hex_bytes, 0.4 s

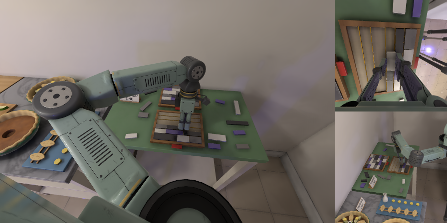R 73 464 345, -2 98 -18, -10 -18 -98, 21. Base. Head 22 48. Camera 1314, 0 74 67, 100 0 0

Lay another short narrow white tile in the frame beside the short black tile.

8107FC82C80480480DDE8800800800800800
